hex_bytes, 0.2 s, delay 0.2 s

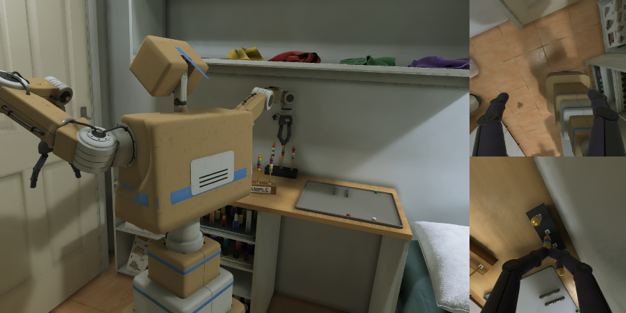R 279 341 1664, 1 100 1, 76 -1 65, 0, tips 0 -6 146, 0 7 145. L -593 385 1051, 0 100 0, 61 0 79, 126, tips 0 75 146, 0 -74 147. Base. Camera 521, 1 25 97, 100 -5 0

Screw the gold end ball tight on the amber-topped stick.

8087FE7B7800800800FFF8007C081A80084D826800800800800800800000800800800800800800800800800
